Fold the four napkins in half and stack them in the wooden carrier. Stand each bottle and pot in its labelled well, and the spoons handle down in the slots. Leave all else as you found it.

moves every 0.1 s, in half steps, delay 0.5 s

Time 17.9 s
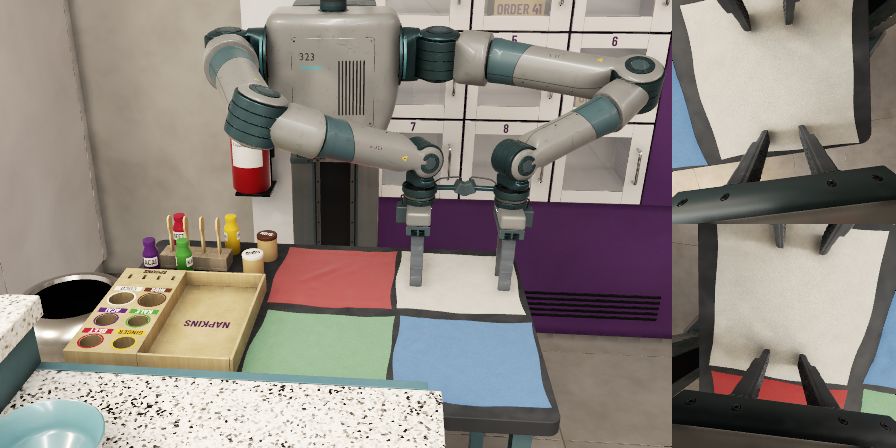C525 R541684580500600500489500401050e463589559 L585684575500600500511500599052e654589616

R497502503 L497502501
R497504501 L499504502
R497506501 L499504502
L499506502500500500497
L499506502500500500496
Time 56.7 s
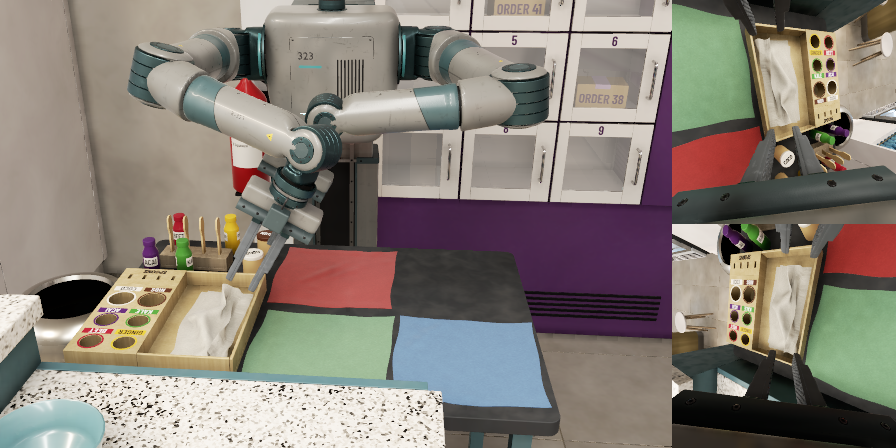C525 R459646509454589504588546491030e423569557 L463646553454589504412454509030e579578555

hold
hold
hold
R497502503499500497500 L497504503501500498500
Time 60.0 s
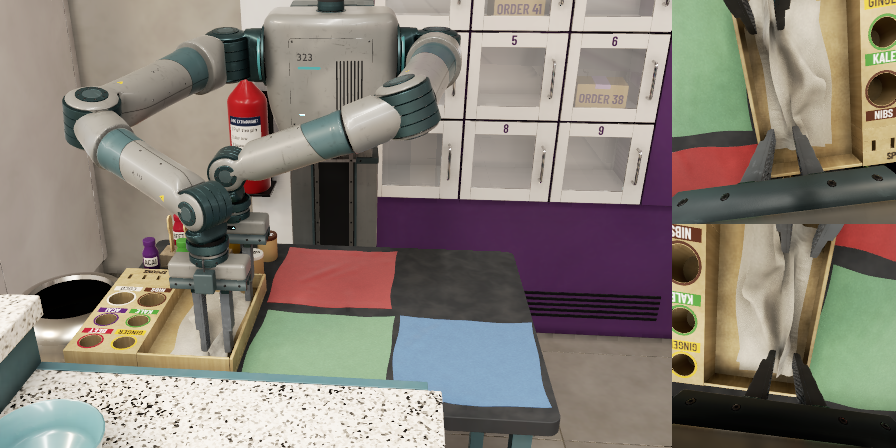C525 R447680509500600500600500490030e388591568 L451680553500600500400500510030e531584556

R501502503 L501502503
R501504503 L501504503
R501506503 L504504501
R503506503 L504504501
R503506503 L504504501
L501504503
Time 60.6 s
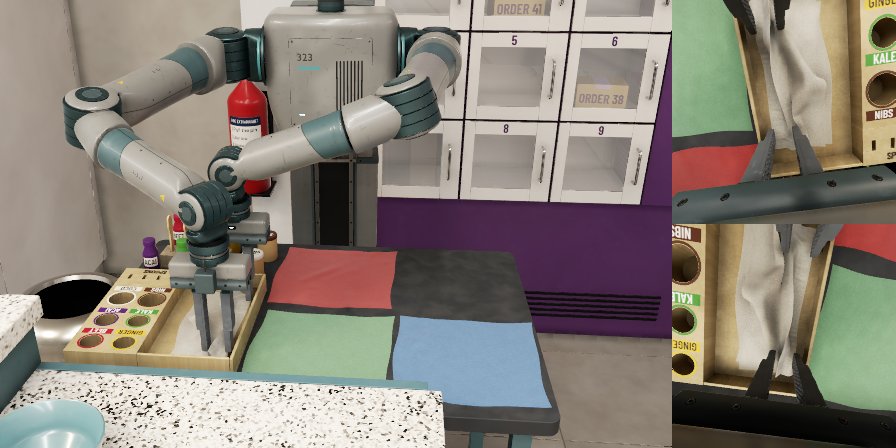C525 R447680509500600500600500491030e388591568 L451680553500600500400500510030e531584556

L502504501
L501504503
hold
R501498503 L501502503500500500497
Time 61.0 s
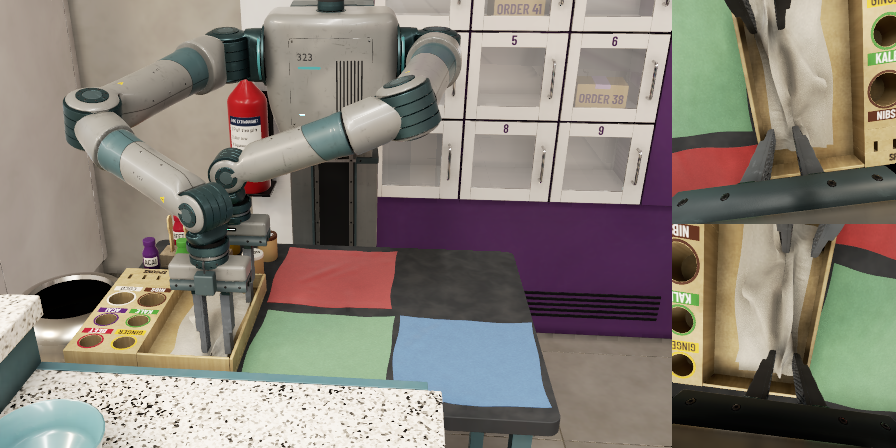C525 R447681509500600499600500490029e388592568 L451681553500600500400500510030e531585556

hold
hold
L502498501500500500496
L502498501500500500509
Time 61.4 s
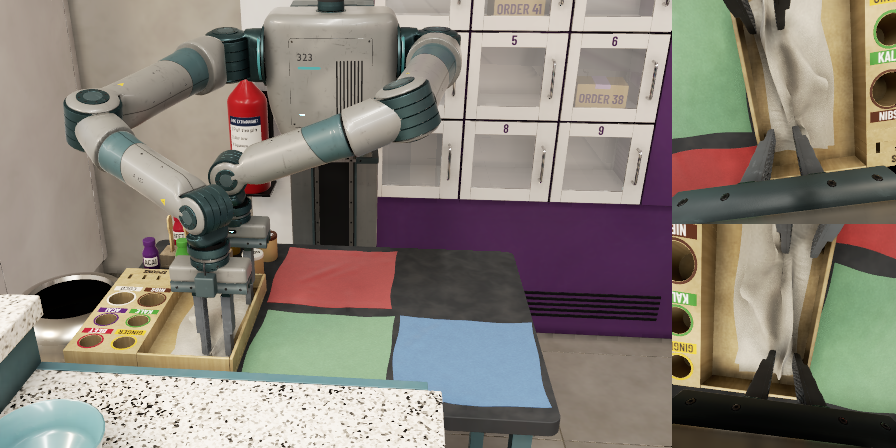C525 R447682509500600500600500490029e388592568 L451682553500600500400500510030e531585556

hold
hold
hold
R501488503
R501478503502500501494
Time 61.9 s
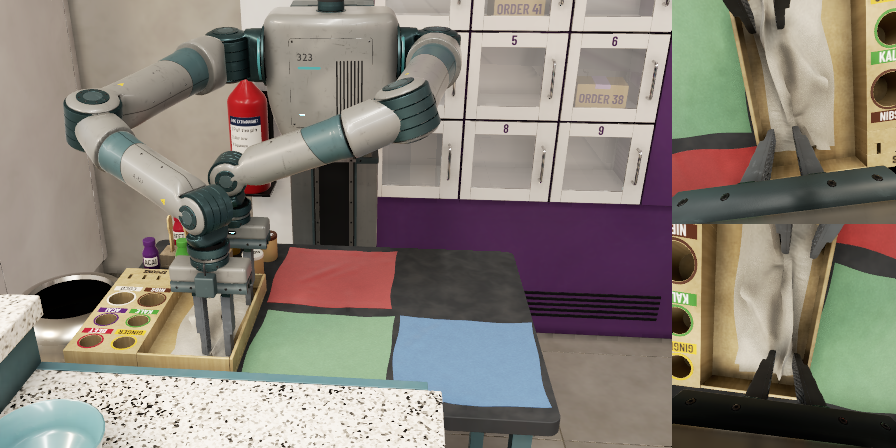C525 R447682509500600500600500491029e388592568 L451682553500600501400500510029e531586556

R504470501
R506470500502500501489
R513476501
R517482500499500502494
R519492501
R517500500
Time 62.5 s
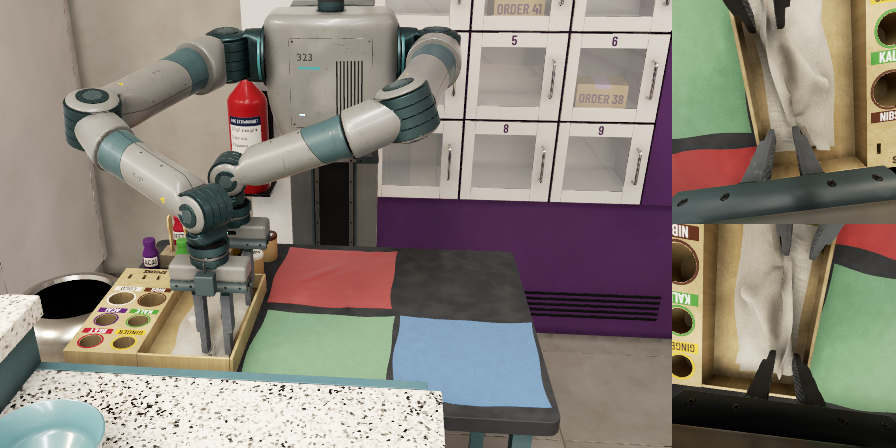C525 R447680510500600500600500490023e388592568 L451682553500600501400500510029e531586556

R510510502
R506518502
R504522501
R502520501
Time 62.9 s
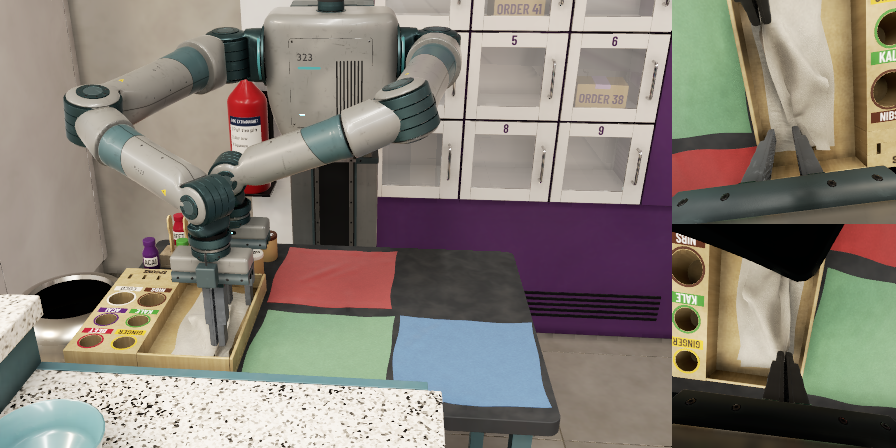C525 R448677509500600501600500490003e389590567 L451682553500600501400500510029e531586556

R501514503
R501508503500500500510
R499504504
R492500503500500500512
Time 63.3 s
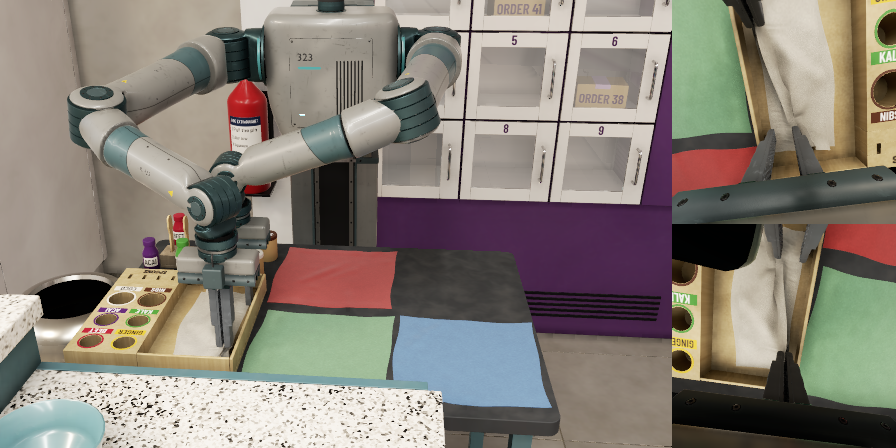C525 R450678509499600500600501490003e391591567 L451682553500600501400500510029e531586556

R488498504
R488496504500500500508
R488498504
R490498503
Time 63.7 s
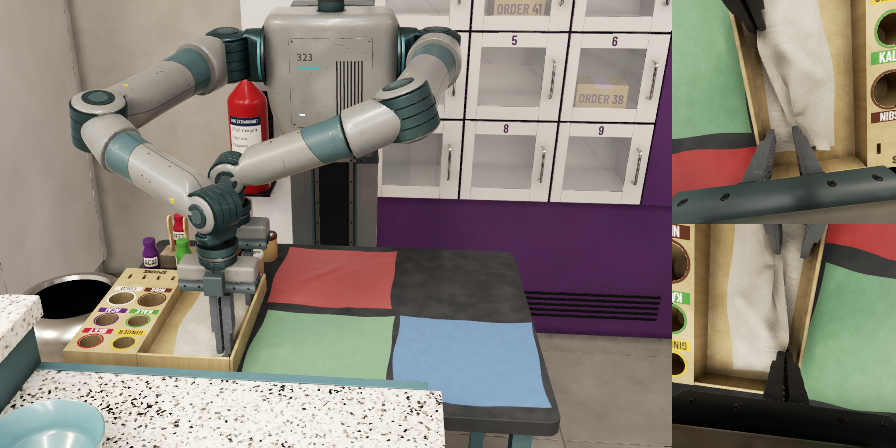C525 R450681509499600500600501490011e391593567 L451682553500600501400500510029e531586556

R493498502
R497498501
hold
hold
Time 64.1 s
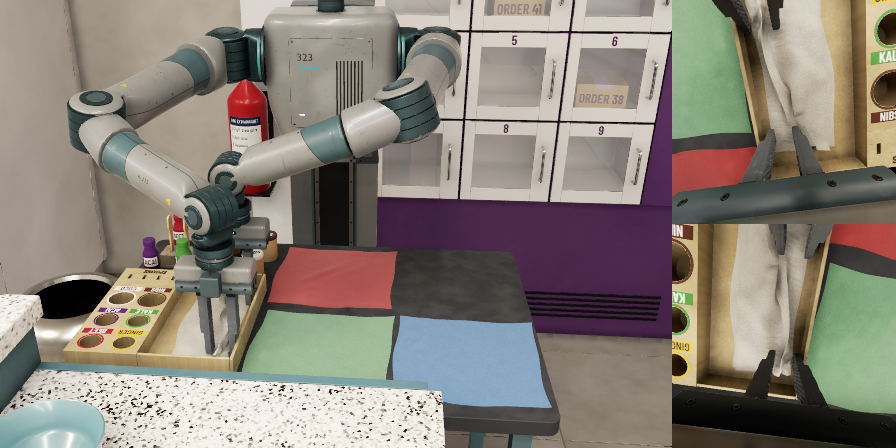C525 R448681509500600500600500491031e390593567 L451682553500600501400500510029e531586556

R501500503
R501502503
R501506503
R501508503
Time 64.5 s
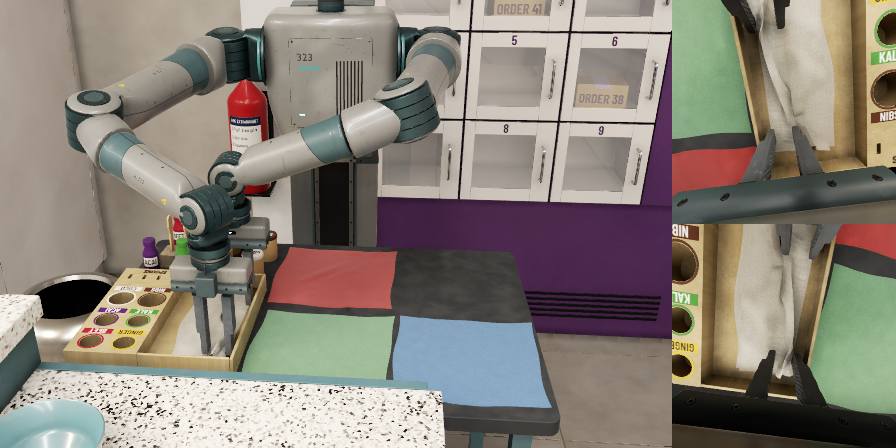C525 R447681509500600501600500490031e389593568 L451682553500600501400500510029e531586556

R501508503
R501506503
hold
R501504503500500500500
hold
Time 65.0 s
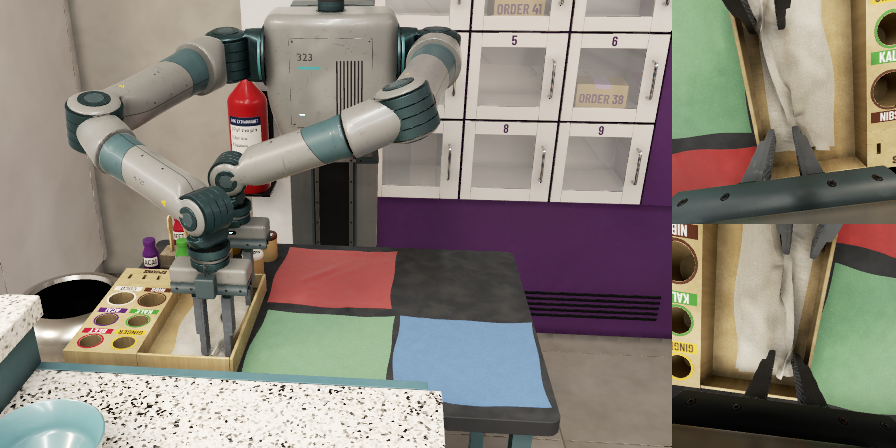C525 R447682509500600501600500490031e389593568 L451682553500600501400500510029e531586556

hold
R501502503500500500507
R497502503
R494502504500500500507
R490504503
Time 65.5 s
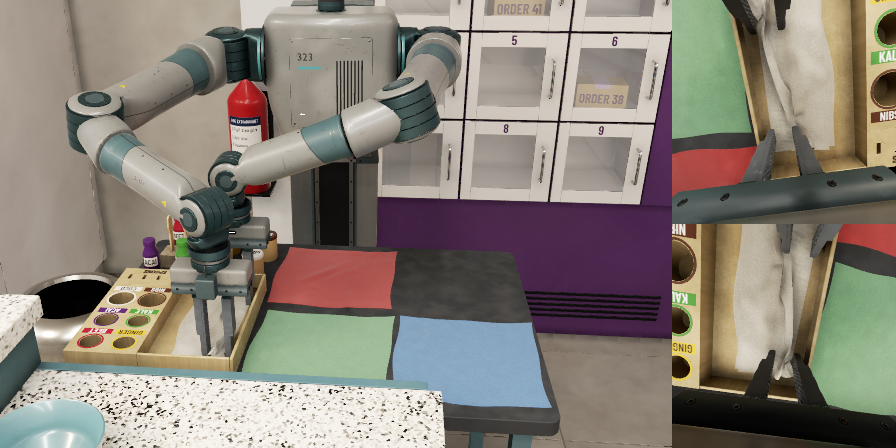C525 R447682509500600500600500490031e389594568 L451682553500600501400500510029e531586556

R490504505500500500507
R488502504
R488504504500500500508
R488504504
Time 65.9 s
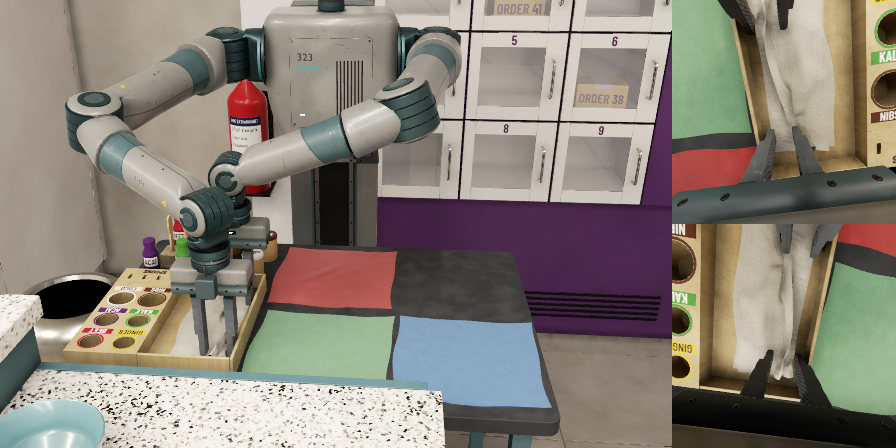C525 R447682509500600500600500491045e389594568 L451682553500600501400500510029e531586556

R490504505500500500507
R488502504
R488504504500500500508
R488504504
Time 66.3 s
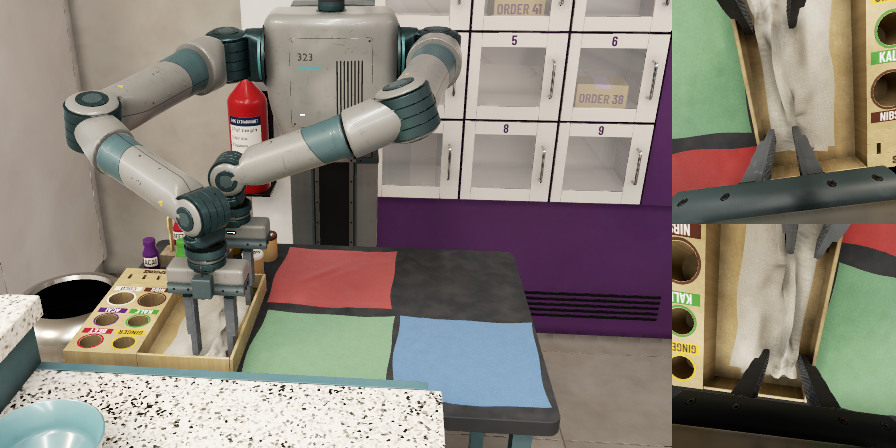C525 R445682510500600500600500491059e387594568 L451682553500600501400500510029e531586556

R490504503
R492504503
hold
hold
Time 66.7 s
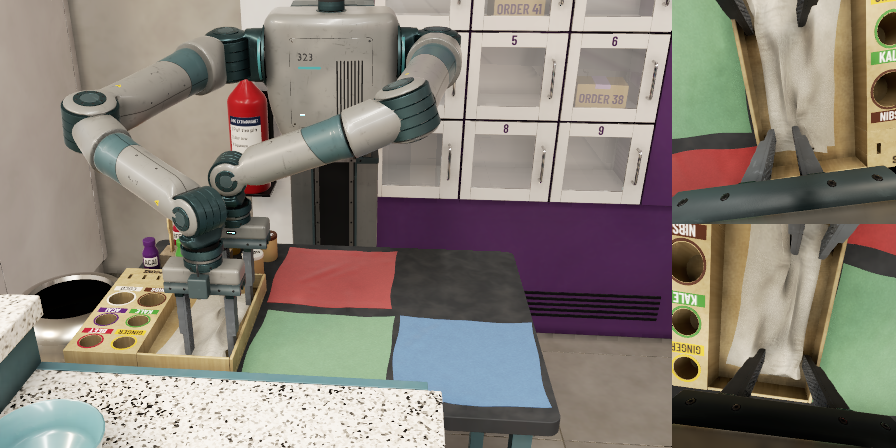C525 R443682510500600500600500491073e386594569 L451682553500600501400500510029e531586556

hold
hold
R499494502
R499492504501500498495
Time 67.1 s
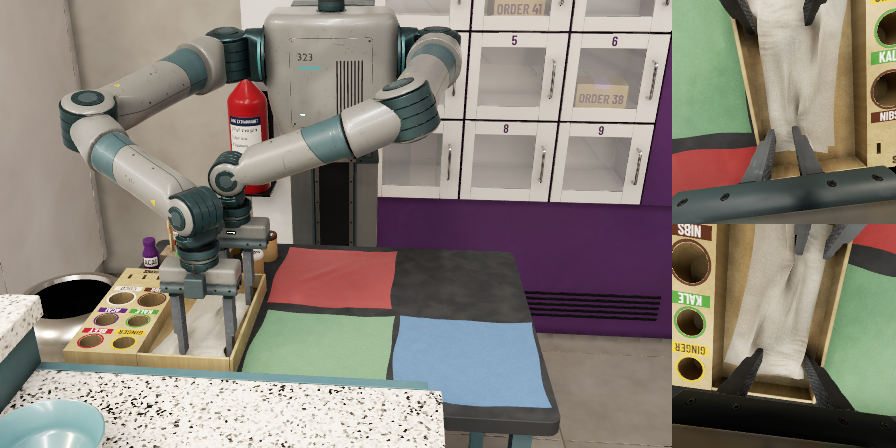C525 R442682510500600500600500490073e385594570 L451682553500600501400500510029e531586556

R499488504
R503486503501500498490
R510486502500500500480 L503498503
R514490501500500500472
R519496501
R521500502500500500497
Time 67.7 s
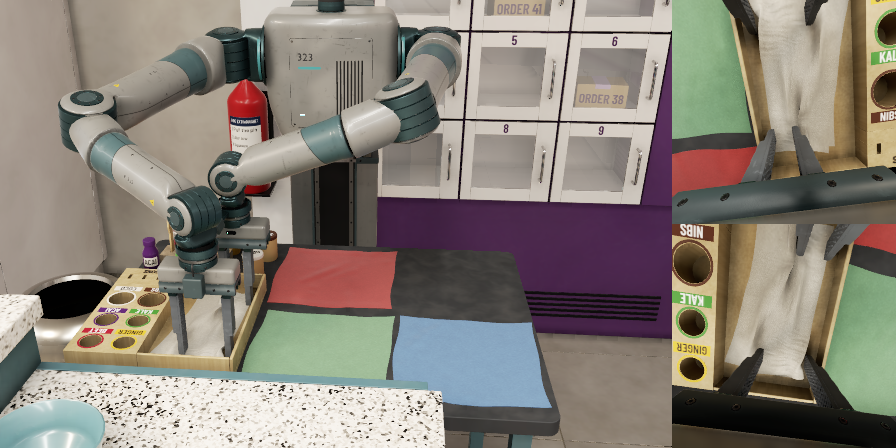C525 R442682510500600500600500490068e385594570 L451682553500600501400500510029e531586556

R517504500
R513506501
R506508500
R504508501
